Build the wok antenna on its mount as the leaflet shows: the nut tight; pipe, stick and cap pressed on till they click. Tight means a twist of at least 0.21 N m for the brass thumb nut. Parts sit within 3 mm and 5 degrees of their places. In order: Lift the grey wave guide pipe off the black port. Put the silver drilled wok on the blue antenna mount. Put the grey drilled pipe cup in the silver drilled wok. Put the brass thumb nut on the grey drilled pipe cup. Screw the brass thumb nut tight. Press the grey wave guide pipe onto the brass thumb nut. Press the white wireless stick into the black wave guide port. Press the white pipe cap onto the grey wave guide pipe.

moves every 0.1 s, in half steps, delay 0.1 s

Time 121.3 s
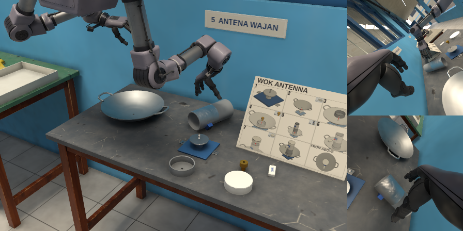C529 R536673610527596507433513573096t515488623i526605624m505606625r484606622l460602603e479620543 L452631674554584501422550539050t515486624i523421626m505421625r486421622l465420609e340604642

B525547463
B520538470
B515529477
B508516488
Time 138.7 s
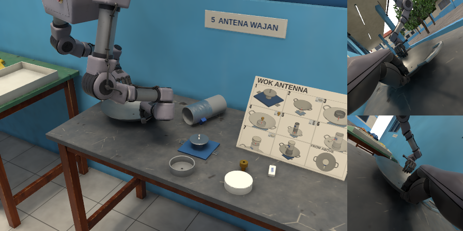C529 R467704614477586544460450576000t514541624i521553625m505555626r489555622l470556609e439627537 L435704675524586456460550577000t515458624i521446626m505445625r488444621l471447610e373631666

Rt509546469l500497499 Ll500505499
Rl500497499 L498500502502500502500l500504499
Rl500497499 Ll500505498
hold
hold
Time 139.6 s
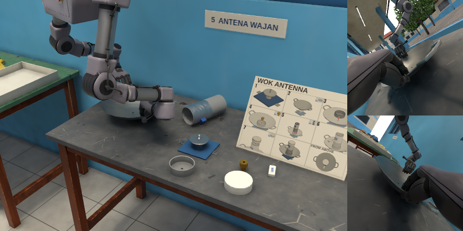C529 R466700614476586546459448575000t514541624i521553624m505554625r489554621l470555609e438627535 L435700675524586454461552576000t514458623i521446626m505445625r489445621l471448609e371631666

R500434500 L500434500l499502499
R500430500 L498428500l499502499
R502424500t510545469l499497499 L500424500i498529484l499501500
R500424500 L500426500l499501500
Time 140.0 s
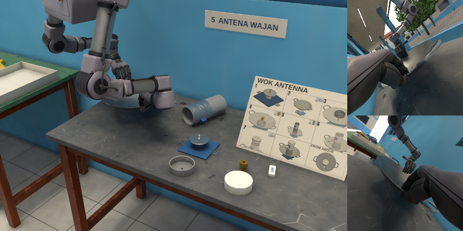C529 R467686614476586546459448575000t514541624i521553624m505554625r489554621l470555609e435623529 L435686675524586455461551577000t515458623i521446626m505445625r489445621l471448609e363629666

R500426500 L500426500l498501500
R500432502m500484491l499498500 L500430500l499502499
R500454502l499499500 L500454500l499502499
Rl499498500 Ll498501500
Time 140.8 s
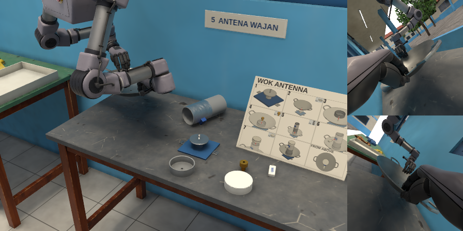C529 R466673614476586546459448575000t514541624i521553624m505554625r489554621l470555609e433621525 L435672675524586454461552576000t515458623i521446626m505445625r489445621l471448609e356625669

Rl499498500 Ll498501500 B493482489
Rt511546469l499498500 Ll498502500 B488468481
Rl499497499 Lt510456469l498502500 B483456474
Rl499497499 Ll498502499 B480447470
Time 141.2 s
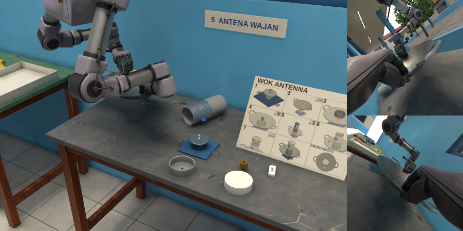C529 R471673601478586547463448577000t515541624i521553624m505554625r489553621l470555609e433621513 L442672663522586453465552578000t515458623i521446626m505445625r489445621l471448609e363625661

Rl499497499 Ll498502499 B476441466
Rl499498499 Ll498502500 B476439464
Ri498477487l499498500 Ll497500500 B476440464
Rl498498500 Ll497501500 B478444467
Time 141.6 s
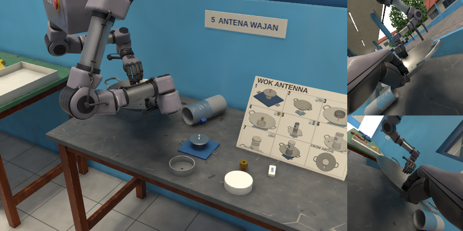C529 R478673569482586549471448580000t515541624i521553624m505554625r489553621l470555609e432621486 L456673634517586451473552581000t515458623i521446626m505445625r489445621l471448609e377625640

Rl498498500 Lr500504499l497502500 B480451471
Rm500484491l499497499 Ll497501500 B485461477
Rl499497499 Ll497501500 B489472483
Rl499497499 Lr500505498l497502499 B495486492
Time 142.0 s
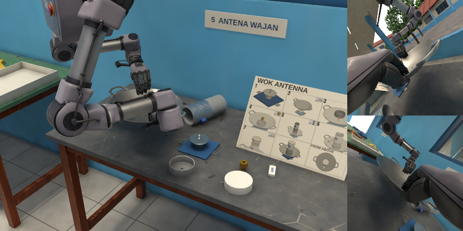C529 R482673547486586550476448582000t515541624i521553624m505554625r489553621l470555609e430621467 L464673613514586450479552583000t515458623i521446626m505445625r489445622l471448609e385625625

Rr500494498l498498500 Ll497501500
Rl498498500 Lm500513493l497501500
Rl498498499 Ll497500500
Rl498497499 Ll497501500
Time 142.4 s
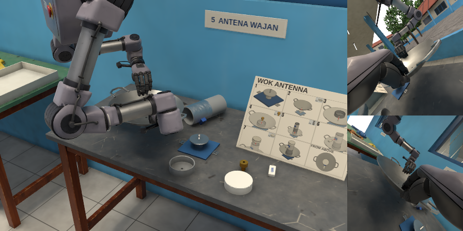C529 R482673547486585550477448582000t515541624i521553624m505554625r489553621l470555609e430621467 L464672613513586450479552583000t515458623i521446626m505445625r489446621l471448609e386625625

Rr500493497l498497499 Ll497501500
Rl498499500 Ll497501500
Rl498499500 Ll497501500
Rl498498500 Ll497501500
Rl498498499 Ll497501500
Rl498498499 Ll497501500
R512498499500500500500l498498499 L510500499500500500500l497501500
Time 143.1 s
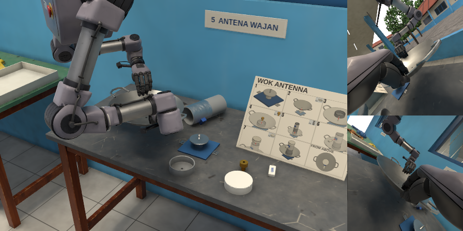C529 R482673546486586550477448582000t515541624i521553624m505554625r489553621l470555609e430621467 L464672613513586450479552583000t515458624i521446626m505445625r489446621l471448609e386625624

R549498494500496500500l498499500 L541500492500496500500l497501500
R587500488498494500500l498500500 L572500485500492500500l497501500
R608500486498494500500l498500500 L588500480502492500500l496501500
R608500488498494500500l498499500 L586500480502492500500l496501500
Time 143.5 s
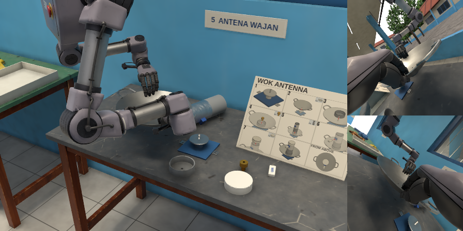C529 R496673545484585550473447581000t515541624i521553624m505554625r489553621l470555609e446624462 L476673610515585449476553581000t515458623i521446626m505446625r489446621l471448609e396630619

R606498488498494500500l498499500 L584500480502492500500l496501500
R606498488496492498500l498499500 L586500480502490500500l496501500
R606500488496492498500l498499500 L588500480502490500500
R605500490496494500500l498499500 L586500482502490500500
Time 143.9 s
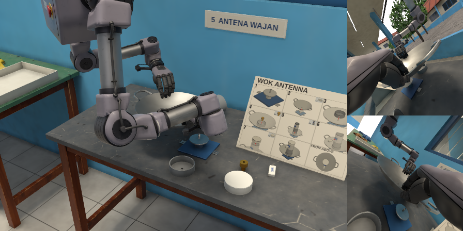C529 R517673542481585548468448579000t515541624i521553624m505554625r489553621l470555609e468626463 L493673606518584450471554579000t515458624i521446625m505446625r489446621l471448609e412632612

R605500490498494500500l498499500 L586500480504492500500
R599500489498494498500l498499500 L580500481504492500500
R581500491496496498500l498499500 L568498484502492500500
R555500495496498500500m500484490l498499500 L547500490
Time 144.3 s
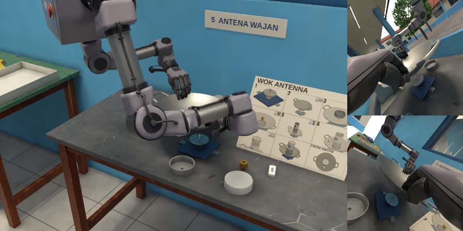C529 R537672539479585547464448578000t515541624i521553624m505554625r489553621l470555609e486625470 L509673602521584451467554578000t515458624i521446625m505446625r489446621l471448609e426632607

R526500498l498499500 L522500496
R506502501498500498500l498499500
R498502500l498498500
Rl498498500 L498500500
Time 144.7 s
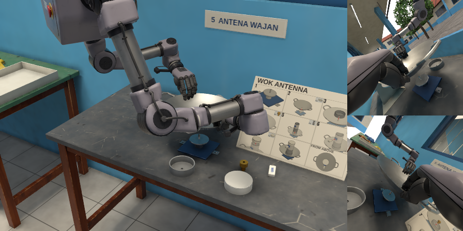C529 R540673539478585547463448577000t515541624i521553624m505554625r489553621l470555609e490625472 L512673602521585451467553578000t515458624i521446625m505446625r489446621l471448609e429631607

Rl498498500
Rl498498500
Rl498498500
Rl498498499
Rl498498499
R500508502l498498499 L500508500
R500542500500500498500l497499500 L500538500504500498500
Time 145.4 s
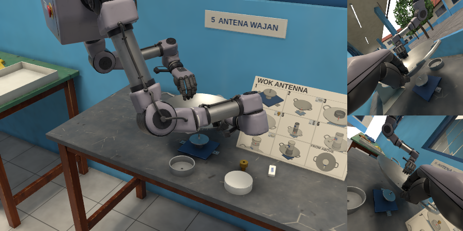C529 R540673539478586547463448577000t515541624i521553624m505554625r489553621l470554609e490625472 L512673602521585451467553578000t515458623i521446625m505446625r489446621l471448609e429631607

R498570500504500496500l497500500 L498564500504500496500
R498564500l497500500 L498558500504500496500t509456470i497530483r500504499l500501500
R500536502l497499500 L500534500
R502516500m500484491l497499500 L502514500
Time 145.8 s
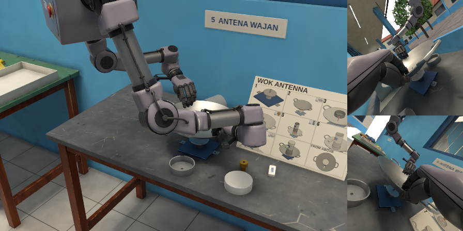C529 R539684539479584550462446575000t515541624i521553624m505554625r489553621l470555609e491626478 L512683602523585452468553578000t515458624i521446625m505446624r489446622l471448609e431631608

R502510500l497499500 L502508500
R502504500498502498500l497499500 L500504500
Rl497499500 Lm500512493r500505498l500502499
Rl497499500
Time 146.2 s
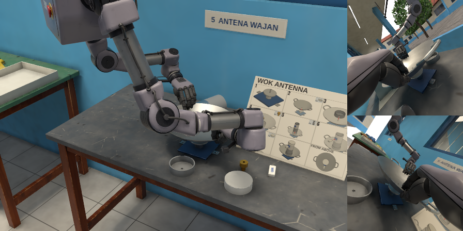C529 R540686539480584550462446575000t515541624i521553624m505554625r489553621l470555609e491626478 L512685602523585452468553578000t515458624i521446625m505446624r489446622l471448609e431631608

R500500500l497499500
Rl497499500 Ll499500500
R502502500496502498500l497499500 L502500500
R502504500l497499500 L502504500
R502508500l497499500 L502508500
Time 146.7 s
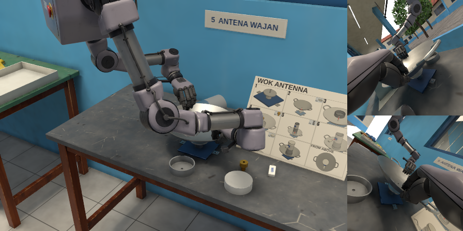C529 R540686539480585549462447576000t515541624i521553624m505554625r489553621l470555609e491626478 L512686602523585452468553578000t515459624i521446625m505446624r489446622l471448608e431631608

R502510500 L502510500
R502510500 L502510500
R502512500 L500512500
R500512500 L500512500
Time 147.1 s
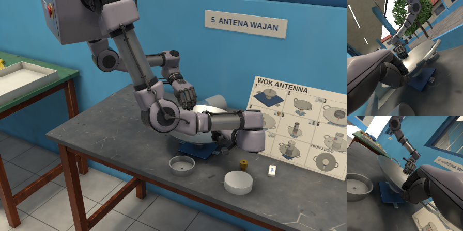C529 R540688539480585549462447576000t515541624i521553624m505554625r489553621l470555609e492626480 L512688602523585452468553578000t515459624i521446625m505446624r489446622l471448608e432630608

R500512500 L502512500
R502512500 L502510500
R502512500 L500510500
R502512500 L500512500
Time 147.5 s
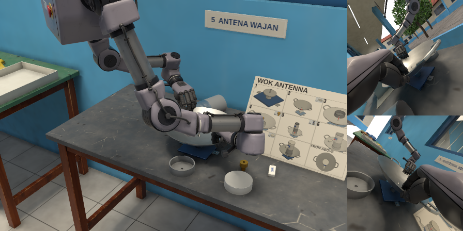C529 R540691539480585549462447576000t515541624i521553624m505554625r489553621l470555609e493626481 L512690602523585452468553578000t515459624i521446625m505446624r489446622l471448608e433630609

R500512500 L500512500504498500500
R500512500 L500512500
R500512498 L500512500
R500498500 L500498500
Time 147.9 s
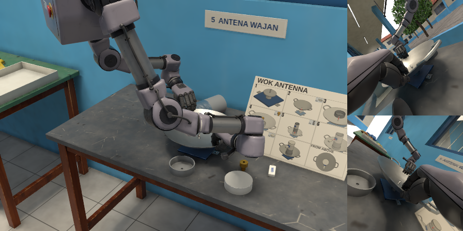C529 R540693539480585549462447576000t516541624i521553624m505554625r489553621l470555609e494626483 L512692602524585453468553579000t515459624i521446625m505446624r489446622l471448609e434630609

L500498500
Rt510545469m500483490r500493496l500498500
R502500500
hold
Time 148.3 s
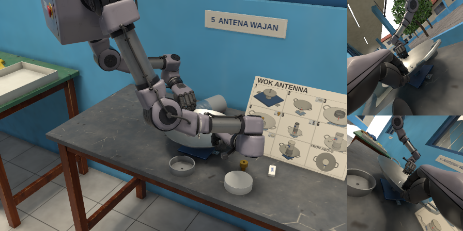C529 R540693539480585549462447576000t516541624i521553624m505554625r489553621l470554609e493626482 L512692602523585453468553579000t515459624i521446626m505446624r489446622l471448609e434630609

hold
Rt508542473i498479489m500485491r500495498l500498499 Lt508460475i498527485m500510495r500504499l499501500
R502500500500502502500t504521491i499490496m500493497r500498499l500499500 L502500500500502500500t503480491i499513495m500505498r500502499
Rt500499500i500501500m500500501r500501500l500501500 Lt500501500i500499500m500499500r500500499l500499500
R502500500498500500500m500501500 L502500500502500500500r500499500
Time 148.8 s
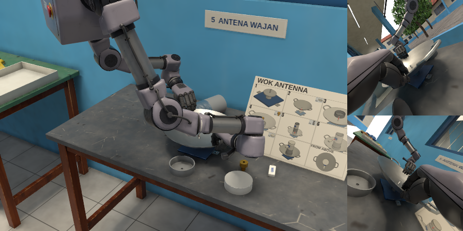C529 R540693539480584550463446576000t516540624i521554625m505554625r489553621l470555609e494626483 L512692602523584452469553579000t515460624i521446626m505446624r489446622l471448609e434630610

Rl500501500 Li500499500l500498500
R500500500498502500500t500500499i500501499m500501499r500501500l500501500 Lt500500499i500499500m500499500r500498500
Rt500499500i500502500m500502500r500502500l499502500 Lt500501500i500498500m500498500r500498500l499498500
R502500498500500500500t500495500i501506500m500506500r499507500l499506500 Lt500505499i501493499m500494500r499493500l499493500
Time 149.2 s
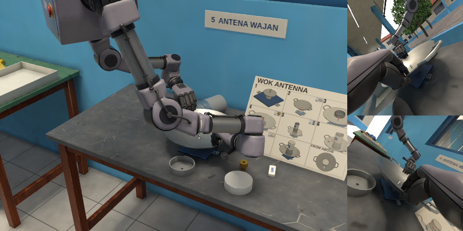C529 R540693539480585549463447577003t515538624i521555624m505556625r489555621l470556609e493626482 L512692602523585453468552579003t515462624i521444626m505444624r488444622l471446609e434630609

R503494494t500490500i501510501m500509500r499510500l498510500 L497492506t500510500i501491499m500490500r499491500
R505486488t500488500i501512501m500511500r499511501l498510500 L495484512t500515500i501489500m500488501r499490500l498490501
R508474477t500488500i501513501m500511500r499512501l498512500 L488474523t500513501i501489501m500487501r499489500l497487501
R511462469t500488500i501512500m500511500r499512501l498511500 L483462531500498500500t500511501i501489501m500488501r499489500l497486501
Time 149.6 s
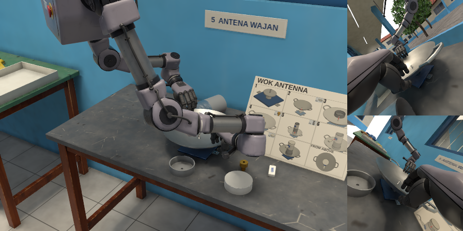C529 R541690537480585549462447576027t515526624i522568625m505567625r487567621l468568609e494625480 L511689604523585453468552579029t515476624i522432625m505431625r487432622l468435609e432630610

R513448467t500488500i501512500m500512500r499512500l498512500 L474444538500492498500t500510500i501489500m500488500r499488500l497485500
R513438469t500488500i501511500m500512500r499512500l498509500 L464428541502486496500
R506434480t500488500i501511500m500512500r499511500l498511500 L455424536505478494500m500497500
R503436492t500489500i501511500m500511500r499511500l498510500 L453420530507472493500
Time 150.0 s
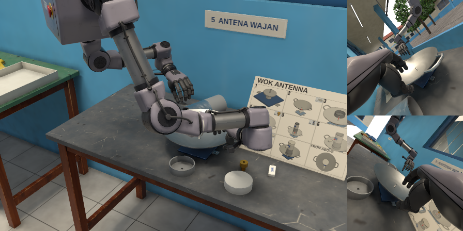C529 R543678531480585548462448576055t515512624i524582625m505582625r486582622l465582609e493622469 L505676613530586458462551577049t515485624i523421625m505420625r486421622l465421610e416632613

R500458498t500489500i501512500m500511500r499511500l498508499 L451418526507470493500
Rt500488500i501512500m500511500r499511500l499507498 L452418524507468491500
Rt500488500i501511500m500511500r499511500l498509496 L452418524507468491500
Rt500488499i501510499m500511500r499511500l498511496 L450418523507468491500
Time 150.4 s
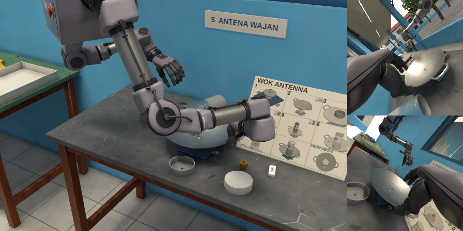C529 R543672531480585549462448576084t515498624i525598625m505596625r485596622l463590609e492621466 L495659618542586471448549570049t515485624i523421625m505421625r486421622l465420609e392629618

Rt500490499i501508499m500511500r499509500l498508497 L454418524507468491500
R500500502m500507500r499507500l498507496 L458422522505470490500
Rl499505497 L473448514503480492500
Rl499504498 L489480505
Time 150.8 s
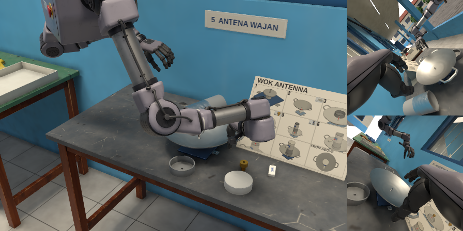C529 R543672531480585549462447576096t515488623i526606624m505606625r484606622l461598605e492621466 L487644623551584483438549561050t515485624i523421625m505421625r486421622l465420609e371618628

hold
hold
B500501501
B496508507
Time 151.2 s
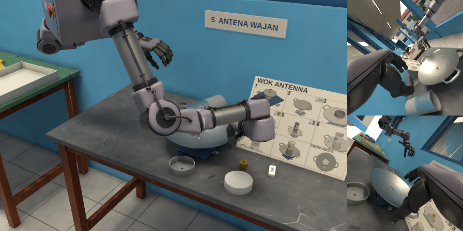C529 R543672531480585549462447576096t515488623i526606624m505606625r484606622l460602603e492621466 L487644623552584483438550561050t515485624i523421625m505421625r486421622l465420609e371617628

B490520517
B482534529
B476545539
B473551545
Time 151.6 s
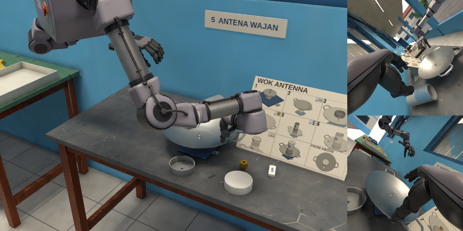C529 R533672547476585547457447573096t515488623i526606624m505606625r484606622l460602603e487621479 L471644634553584487434550556050t515485624i523421625m505421625r486421622l465420609e354617632

B472553547
B473551545
B478541537
B484530527
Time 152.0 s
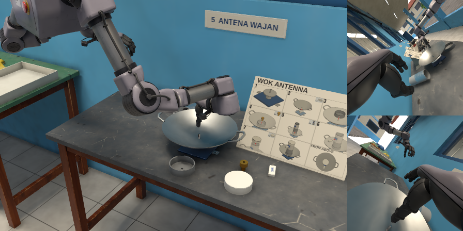C529 R512673573471585544448447567096t515488623i526606624m505606625r484606622l460602603e475621499 L439644652554584494428550548050t515485624i523421625m505421625r486421622l465420609e324617635

B492515514
hold
hold
hold
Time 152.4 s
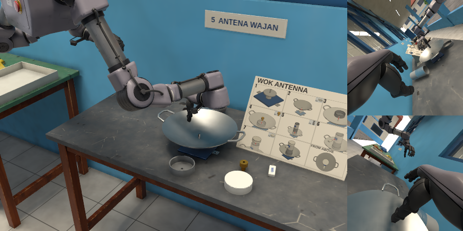C529 R509672577470585543446448566096t515488623i526606624m505606625r484606622l460602603e473621503 L434644654554584495427550546050t515485624i523421625m505421625r486421622l465420609e319617634

hold
hold
hold
R501502492481512508500
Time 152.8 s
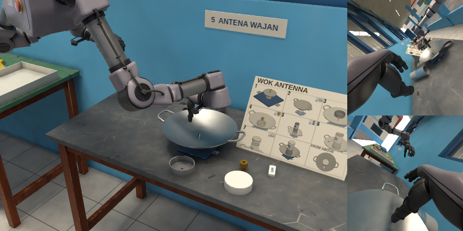C529 R509672577470585543446447566096t515488623i526606624m505606625r484606622l460602603e473621503 L434644655554584495427550546050t515485624i523421625m505421625r486421622l465420609e319617634

R499504486460526516500
R498504480452532520500
R498502482452534520500
R500502482452536518500
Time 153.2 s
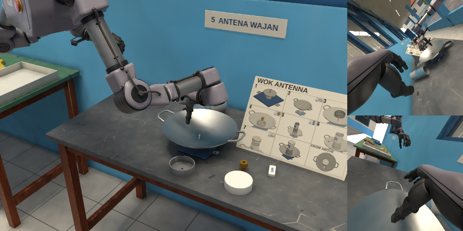C529 R508673573465591523468466588096t515488623i526606624m505606625r484606622l460602603e470621499 L434644655554584495427550546050t515485624i523421625m505421625r486421622l465420609e319617634

R500504482452538518500
R500504480452538516500
R500502480454538516500
R500502480457542514500
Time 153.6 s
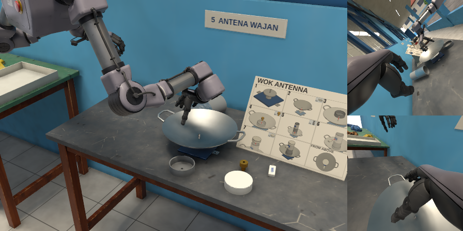C529 R508674568458591503496495600096t515488623i526606624m505606625r484606622l460602603e466622497 L434644655554584495427550546050t515485624i523421625m505421625r486421622l465420609e319617634

R498502478457544512500
R498502476457546510500
R498502476459548508500
R498502476461548506500
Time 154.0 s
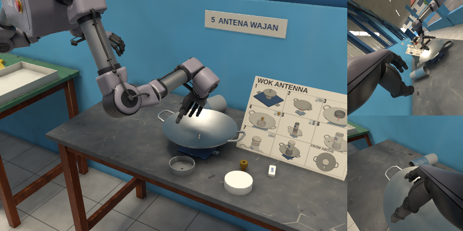C529 R507674563450586491528526593096t515488623i526606624m505606625r484606622l460602603e462623495 L434644655554584495427550546050t515485624i523421625m505421625r486421622l465420609e319617634

R498502476464550503500
R498502474466552501500
R499500472468552497500
R497500470470554495500
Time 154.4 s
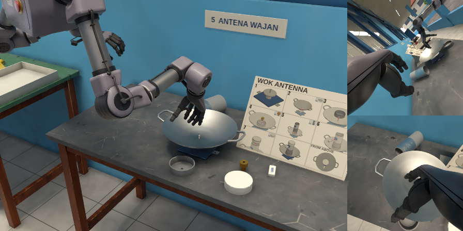C529 R507674557445583490557546568096t515488623i526606624m505606625r484606622l460602603e456624495 L434644655554584495427550546050t515485624i523421625m505421625r486421622l465420609e319617634

R497500470473556491500
R497500470477556490500
R495500469479556486500
R493500469481556484500
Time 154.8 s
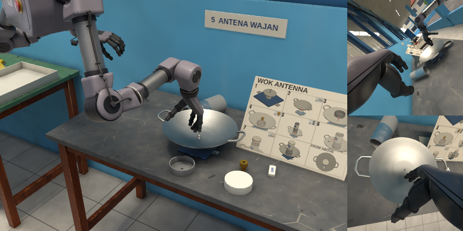C529 R507674551449586498581549531096t515488623i526606624m505606625r484606622l460602603e448625493 L434644655554584495427550546050t515485624i523421625m505421625r486421622l465420609e319617634

R493500467484556480500
R493500465488556477500
R493500465490556475500
R489500465495556471500
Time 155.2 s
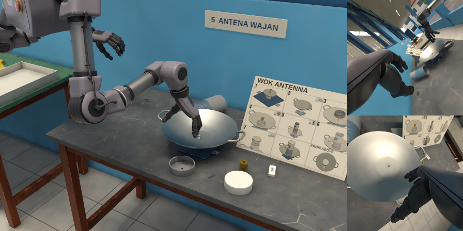C529 R506674545464593508593537491096t515488623i526606624m505606625r484606622l460602603e435626493 L434644655554584495427550546050t515485624i523421625m505421625r486421622l465420609e319617634

R489500465499554470500
R489502463503552466500
R489506463505552464500
R489522465507550463500
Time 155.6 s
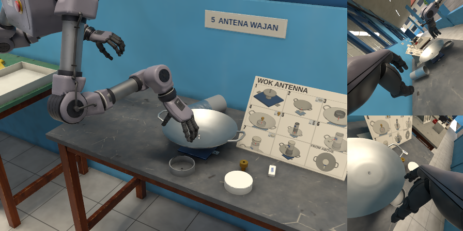C529 R505674538491598518589516457096t515488623i526606624m505606625r484606622l460602603e419624493 L434644655554584495427550546050t515485624i523421625m505421625r486421622l465420609e319617634

R489542467509546463500
R490574475509534471500
R494598481508524479500
R497590490505512488500
